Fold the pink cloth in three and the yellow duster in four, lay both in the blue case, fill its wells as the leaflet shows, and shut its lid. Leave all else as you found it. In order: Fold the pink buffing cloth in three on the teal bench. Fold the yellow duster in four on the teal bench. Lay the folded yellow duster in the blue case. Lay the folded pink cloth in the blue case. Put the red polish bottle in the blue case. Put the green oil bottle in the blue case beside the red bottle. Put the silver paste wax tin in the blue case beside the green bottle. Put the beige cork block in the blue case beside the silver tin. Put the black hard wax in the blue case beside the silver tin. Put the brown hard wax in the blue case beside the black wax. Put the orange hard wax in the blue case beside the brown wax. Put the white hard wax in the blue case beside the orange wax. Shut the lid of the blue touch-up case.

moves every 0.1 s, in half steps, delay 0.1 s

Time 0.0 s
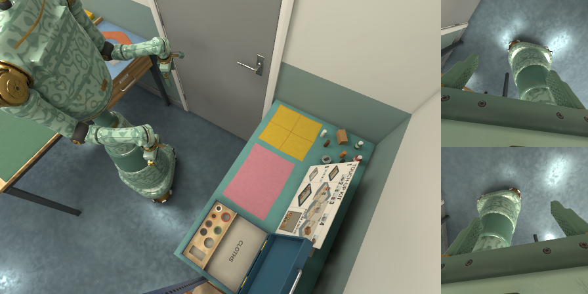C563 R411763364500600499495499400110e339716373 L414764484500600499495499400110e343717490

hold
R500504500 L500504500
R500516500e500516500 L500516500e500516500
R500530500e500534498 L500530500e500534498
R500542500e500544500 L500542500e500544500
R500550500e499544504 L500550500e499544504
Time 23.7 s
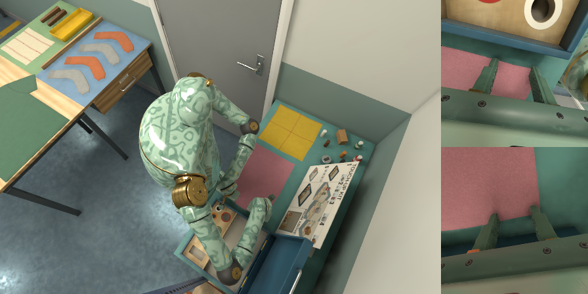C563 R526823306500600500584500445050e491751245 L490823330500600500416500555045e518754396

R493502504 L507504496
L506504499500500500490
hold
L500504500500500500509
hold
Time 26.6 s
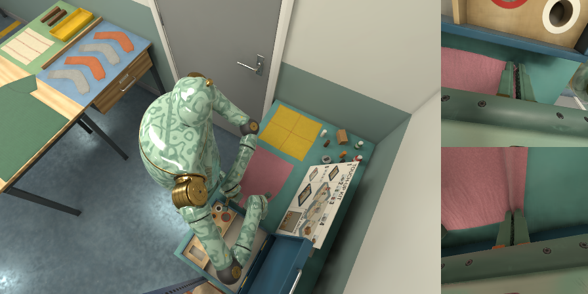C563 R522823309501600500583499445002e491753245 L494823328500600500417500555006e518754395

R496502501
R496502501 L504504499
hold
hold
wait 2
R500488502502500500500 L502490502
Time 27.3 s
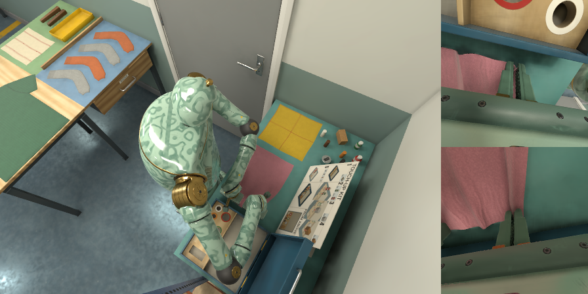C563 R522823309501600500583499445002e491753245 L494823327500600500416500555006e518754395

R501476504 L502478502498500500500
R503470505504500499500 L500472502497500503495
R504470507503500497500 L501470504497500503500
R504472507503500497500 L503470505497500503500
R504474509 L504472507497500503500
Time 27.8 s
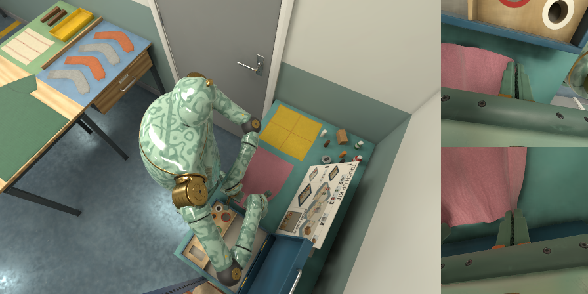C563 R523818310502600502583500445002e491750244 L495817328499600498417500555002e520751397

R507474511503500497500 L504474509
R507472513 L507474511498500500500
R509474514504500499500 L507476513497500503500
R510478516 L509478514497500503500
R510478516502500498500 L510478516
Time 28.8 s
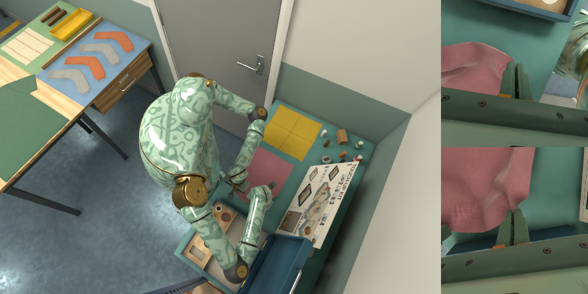C563 R528805318505600508583500445002e498748247 L500805335495600493417500555002e527744407

R516484523502500500500 L513484522498500502500
R516488525 L516488523
R516488525502500498500 L516490525e505500530
R514490525 L516490525
R515492527 L514492525
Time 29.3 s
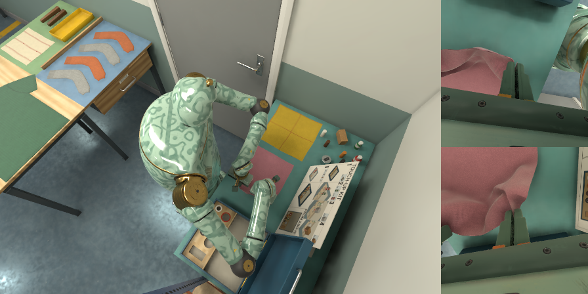C563 R532801325506599509583500445002e504748252 L504801341494599491417500555002e530742416

R516494527 L516494527500500500500
R518496527 L516496527
R516496525502500498500 L516496525
R507496515 L509498514
R503498503 L501498504
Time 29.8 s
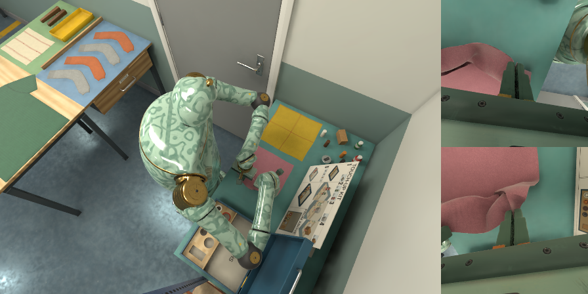C563 R537800332507599510583500445002e510749258 L509799349494599490417500555002e531741424

hold
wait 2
R498500500
hold
hold
R508498500 L496500509
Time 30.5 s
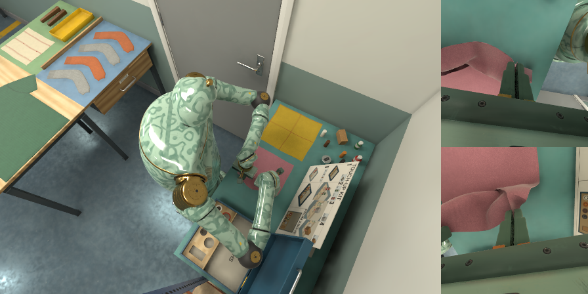C563 R537799332507599510583500445002e511749258 L509799349494599491417500555002e531741424

R517498502 L494498518498500502500
R521498501 L492498520
R521498501 L490498519
R521496501 L492498518
R520496499 L492498518
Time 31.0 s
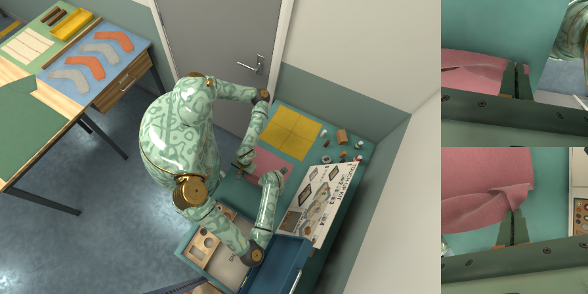C563 R542799333507599510583500445002e512749260 L507799353493599490417500555002e531741428

R514498499
L493500506
hold
hold
hold
hold
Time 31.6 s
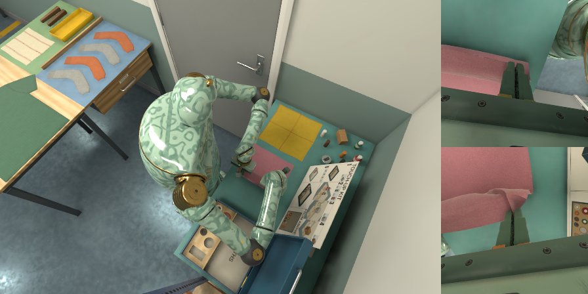C563 R543799333506599511584501445002e513749261 L508799355494599489417501555002e531741431

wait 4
R511500502488500503500 L496500511499500504500
R514500509481500508500 L504502519497500507500
R516500515478502509500 L507504523495500507500
R514502515478500509500 L507504521494500508500
R513500513478500509500 L507502521494500508500
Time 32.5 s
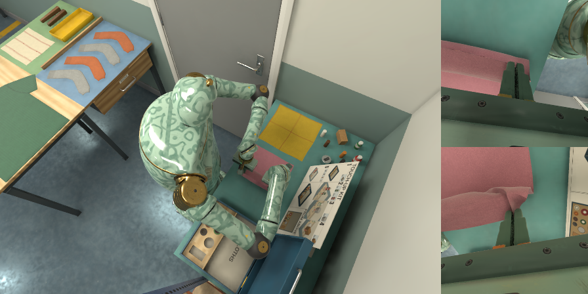C563 R545799336499600501584502445002e519746268 L510799358492599487416501555002e530742436

R511500514478500509500 L509500521495500507500
R512500516478500511500 L511502520495502505500
R512502516478500511500 L511504520493500506500
R512506516480500511500 L511506520490500509500
R512510518482500510500 L509512521486500511500
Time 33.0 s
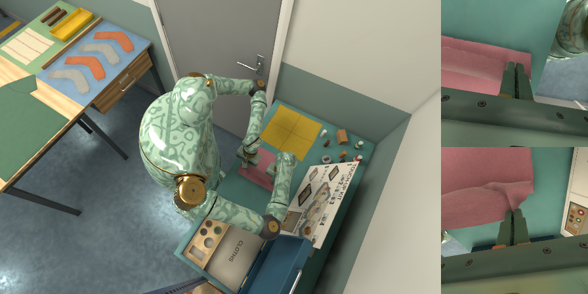C563 R548800341487597482584501445002e529741283 L513800363488597480416501555002e527744446

R514512517482500510500 L509514521482500512500
R514512517481500508500 L511514520482500512500e462532550
R514512517481500508500 L511514520482500512500
R512512518482500510500 L509514521482500512500
R511518514485500507500 L506518515486500511500
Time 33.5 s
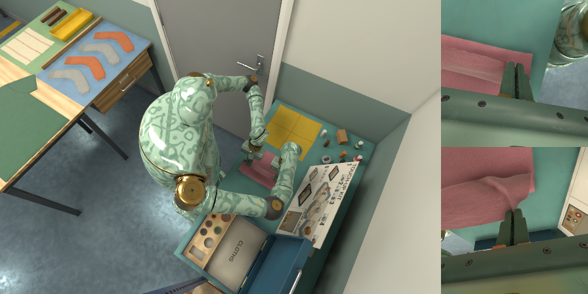C563 R551803346477591466583500445002e533739300 L517803368478591466416500555002e519751459

R508522508489498505500 L503522512490502509500
R507524505491498504500 L502524508491502506500
R506522507491500504500 L502524508491500506500
R506524507490500502500 L502524510491500506500
R506522507490498502500 L503522512493500506500
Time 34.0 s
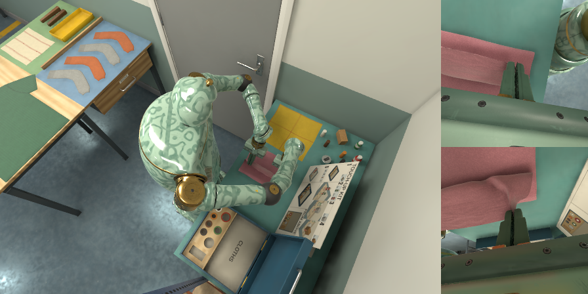C563 R553809349470585457583501445002e532742314 L519809371471585456416500555002e513756465

R505512503 L499514506497500505500
L498506502498500502500
R501500496
hold
R501498496 L496498499
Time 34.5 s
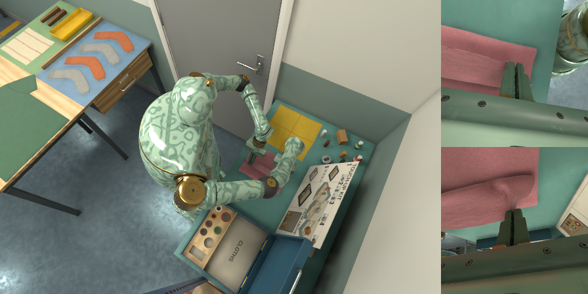C563 R554812350469583453584500445002e530744320 L520812373469583453416500555002e510758466

R495486489 L492486492498500502500
R492474481502500498500 L486474485497500505500
R489468478 L483468479495502505500
R486466476502500498500 L483468479495502505500
R487466478502500498500e508482455 L483468481495500505500
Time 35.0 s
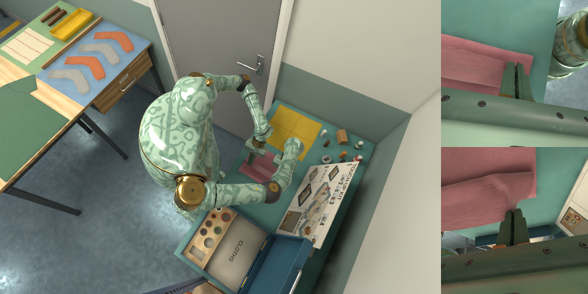C563 R552807347470584454584500445002e532740314 L518807370468581451416500555002e511757465

R489466478502500500500 L485468481495500505500
R489466478502500498500 L485468479493502504500
R488466476502500498500 L483468479493502504500
R486466475502500498500 L481468478495500505500
R484466473503500497500 L480468476493500506500
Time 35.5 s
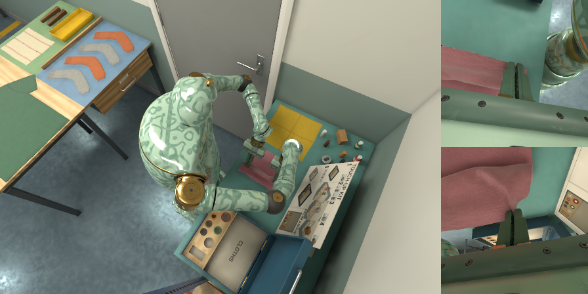C563 R549799342471585456584500445002e534734302 L514799364465577446416501555002e513756464

R483468471503500497500 L480470474493500506500
R483468471 L480470474493502506500
R485466473502500498500 L480468474493502506500
R484470473503500497500 L480472474493500506500
R484490473 L480492474495500505500
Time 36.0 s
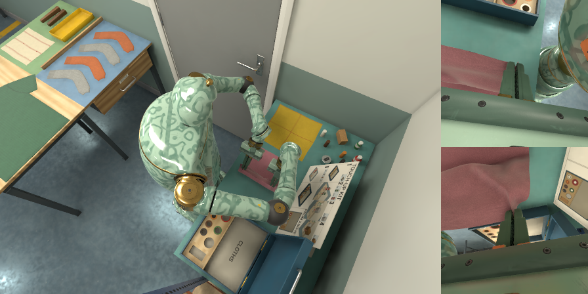C563 R544790335473587459584500445002e534727291 L510790358462572442416500555002e515756461

R486512475 L480514476
R486524476 L482524477
R486526476e488526476 L483526479
R486526476 L483526479
R487524478 L483524481
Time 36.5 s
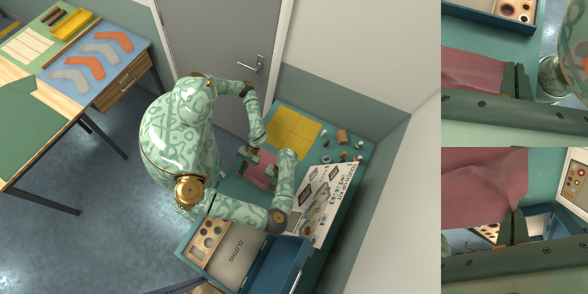C563 R540793329473588460584500445002e532729284 L506793351461570440416500555002e515760456

R491514486 L487516489
hold
hold
hold
hold
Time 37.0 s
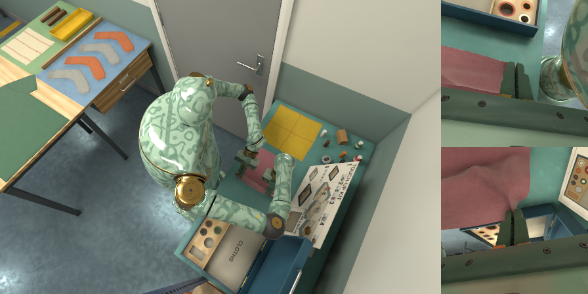C563 R538796326473588460584500445002e531732281 L504797348461570440416500554002e514762453

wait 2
R496508493 L492510494
R495516487 L490518490
R501512496496500501500 L496512499497502503500
R509502512492500502500 L505502513495502503500
R513496522492500502500 L509498522493500506500
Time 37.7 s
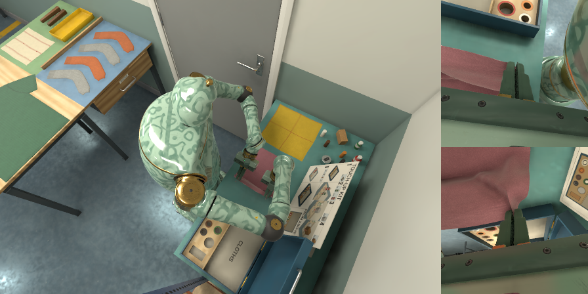C563 R537798325472587460583501445002e530734281 L503799347460569439416500555002e513764453

R513496520493500504500 L509498522493500506500
R514496517493500504500 L508498519493500506500
R514498517493498504500 L510498518493500506500
R514502517491498504500 L511502520493502506500
R514506517491500504500 L509506521493502506500
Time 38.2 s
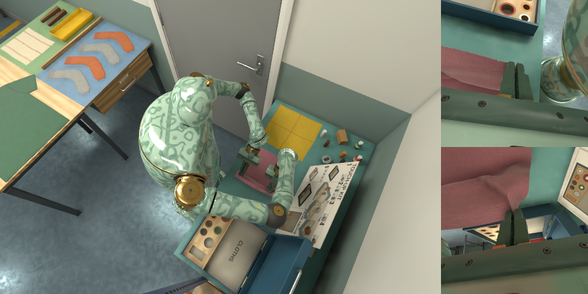C563 R541798331469583454583501445002e533732291 L507798353458563435416500554002e510764459

R512508518491500504500 L509506521493500506500
R512508518491498504500 L509508521493500506500
R514506517491498504500 L509508521493502506500
R514508517491500504500 L508508519493502506500
R511510514491500504500 L508510517493500506500
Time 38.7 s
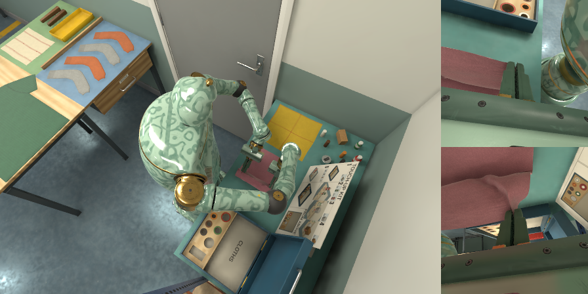C563 R544800336464577447583501445002e535732304 L510800358455556431416500555002e506765463

R509512514491498504500 L506512517493500506500
R509512514491498504500 L506512517493502506500
R511512514489498505500 L506512517493502506500
R513512511489500505500 L508512517493500506500
R511512514490500502500 L508514517493500506500
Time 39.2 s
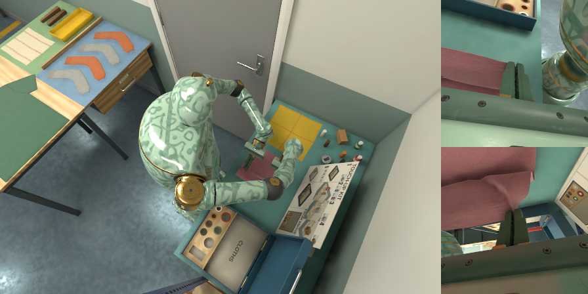C563 R547803340460569440583501445002e533735318 L513803362453549427416500555002e503767465

R511514514494498501500 L506516515
R511516512 L506518515
R511518512 L506518515
R510518510 L506516515
R505512505 L502512510500502500500
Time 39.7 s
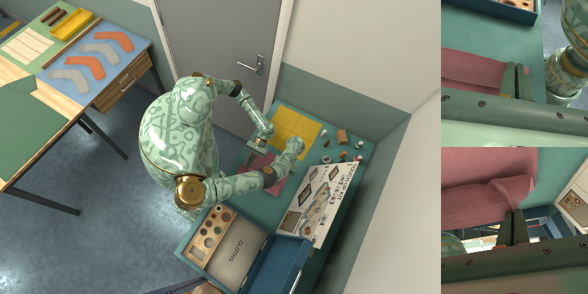C563 R550807344458566438583501445002e528741330 L515807366452546425416500554002e501768466

hold
hold
R502498498
hold
R501498496 L496498499
R495492487502500498500 L490492490
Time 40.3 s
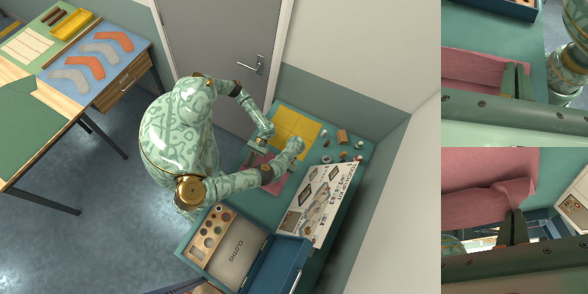C563 R551808345458566437583500445002e527742333 L516809367452546425416500554002e500768466

R486482476503500497500 L483484479504502499500
R483478469503500497500 L479480472
R483478469503500497500 L479480472503500497500
R483478471 L480480474503500497500
R483478471502500498500 L478480474504502499500
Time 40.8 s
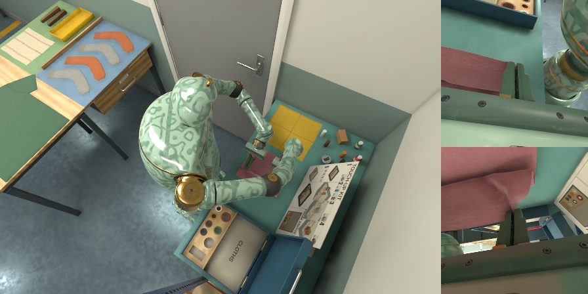C563 R547805340460569439584500445002e533736319 L513805362452548426416500554002e502768464

R483482469505500497500 L480482474504502499500
R483486471507500494500 L480486474504502499500
R483488471505500495500 L480488474504500499500
R484486473505500495500 L480488476503500497500
R484486473507500494500 L480488476503502497500
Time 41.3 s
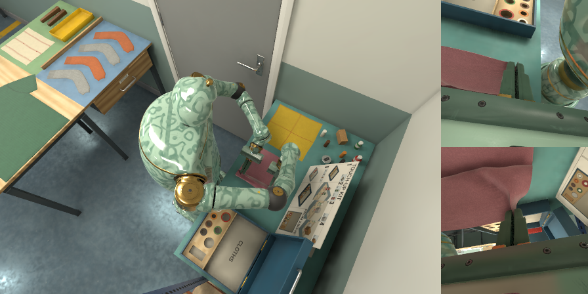C563 R543800333463573443584500445002e535731305 L508801355453552428416500554002e505768461

R483488471507500496500 L480490474504502499500
R483498471 L479500472
R483508471 L479508472502500500500
R483512469500500498500 L477514472
R484512473 L480514476
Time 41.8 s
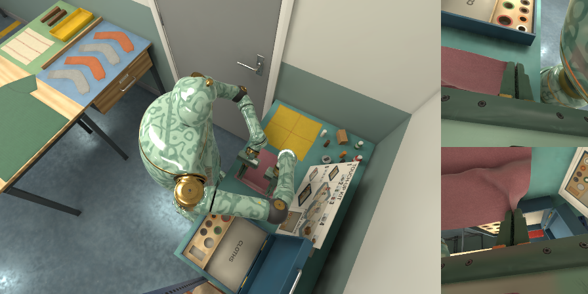C563 R538799326464576446583501445002e534730293 L504800348454554430416500555002e507769456

R496510493494500501500 L493510495498500502500
R512508516489500505500 L508506519495502503500
R519504530489498507500 L516506533495502503500
R521504530489498507500 L516506533495500505500
R518510525491498504500 L515508527495500505500
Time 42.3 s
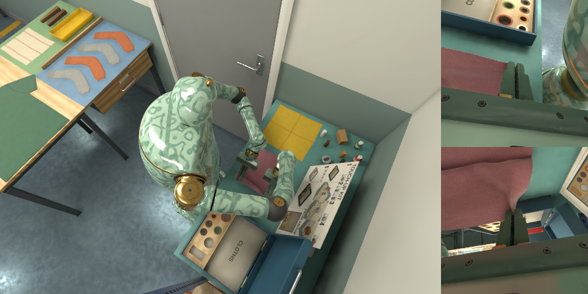C563 R538802327461572442583500445002e535731298 L504802349453552428416500555002e505770456

R516514523494498501500 L512512524495502503500
R515514521494500501500 L512516526495502503500
R517514521495500503500 L512514524495502505500
R515514519494498501500 L511516520
R512516516496498501500 L508516519
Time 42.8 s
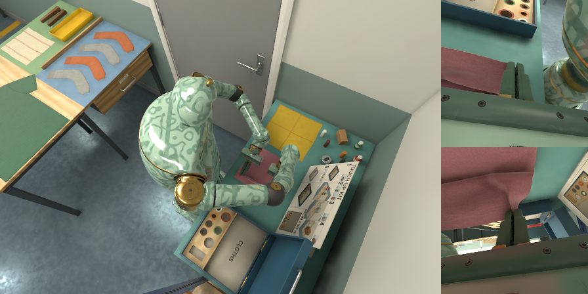C563 R543805333458566438583501444002e534735312 L508805355451546426416500555002e502771460

R511516514496498501500 L506516519500500500500
R511516512 L506516517
R508508506 L502510510
hold
R502500498
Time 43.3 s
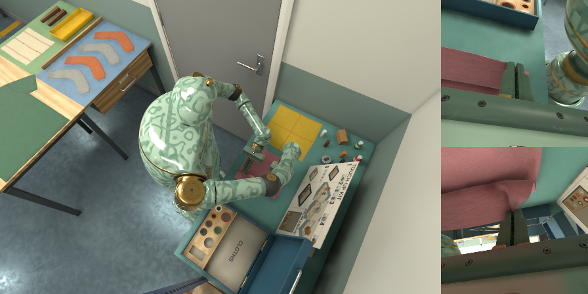C563 R545809337457564436583500445002e532739321 L511809360452545425416500554002e500771462

L496500501
R502500502498500500540 L499500504500502500540
R514500515498500500540 L508500519500502500540
R525500535502498498540 L523500536502500500536
R533496556512498491515 L538496559513500493500
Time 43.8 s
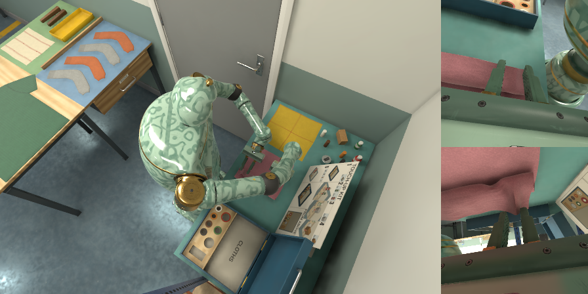C563 R547809339457564436583500444035e531740324 L512809361451545426416500555042e500771462

R540494569525500484500 L548488573523500484500
R542488566530500479500 L549480577528500481500
R541484560532500478500 L548476573530500481500
R535484554534500478500 L543478564530500481500
R529486545532500478500 L535482555530500481500
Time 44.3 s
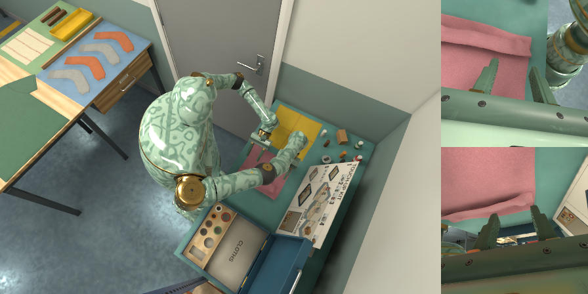C563 R557807355467580451583500445050e529738332 L524806380459566437416500555050e504759473

R525486537532500478500 L529486545532500480500
R520488532530500481500 L523492536530502481500
R510492518520500487500 L515496519518502488500
R503498505 L503498505505500497500
hold
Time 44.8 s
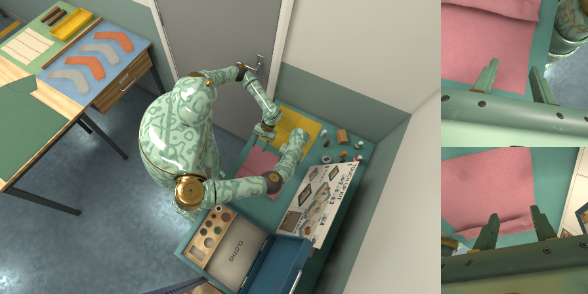C563 R563804364483595473583500445050e533734321 L531803391471585456416500555050e508749476

hold
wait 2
R498500498 L498500498
hold
R498500498 L498498498
L498498498
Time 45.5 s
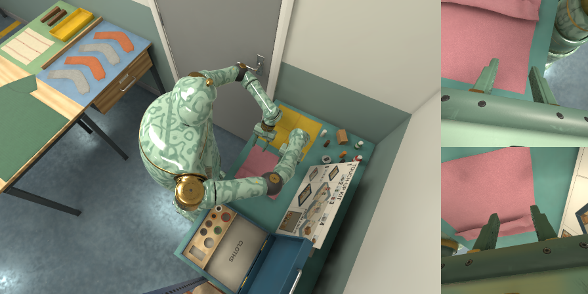C563 R563804364483595474583500445050e533734321 L531803391471585456416500555050e508749476

hold
hold
R507510511507500496500 L504514507511500493500
R515522521512500491500 L509526514522500487500
R518528525514500491500 L512530518525500484500
R516526525516500490500 L513530520525500484500
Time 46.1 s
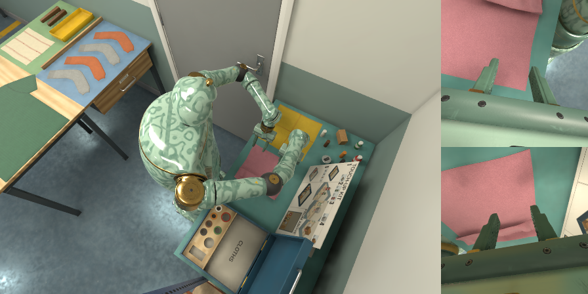C563 R565807366485596478583500445050e533736321 L532806392476590463416500555050e509749475

R516526525516500488500 L510530518525500482500
R518526525516500488500 L510528518525500482500
R518528525516500490500 L512528518525500484500
R516526525514500491500 L512528518525500484500
R513532520514500491500 L507534515525500484500
